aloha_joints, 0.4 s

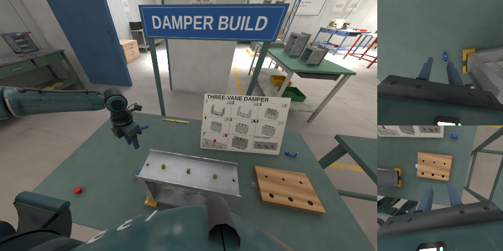R joints 106 100 -82 123 100 -94 4, 335 -421 322, 28 10 -96, 34 -94 0, 35. L joints 109 64 -123 112 93 -74 22, 407 314 158, -3 1 -100, -39 -92 0, 35. Torso joints 481. Base. Head 11 42. Camera 112 16 575, 73 14 -67, 19 -98 0
[1.903, 1.117, -2.140, 1.950, 1.620, -1.296, 0.377, 0.32, 1.849, 1.751, -1.435, 2.140, 1.737, -1.641, 0.067, 0.32, 0.481, 0.000, 0.000, 0.000, 0.188, 0.733]

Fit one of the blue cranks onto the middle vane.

[1.681, 1.164, -2.147, 2.065, 1.373, -1.140, 0.814, 0.32, 1.851, 1.749, -1.432, 2.138, 1.739, -1.646, 0.068, 0.32, 0.479, 0.000, 0.000, 0.000, 0.188, 0.732]
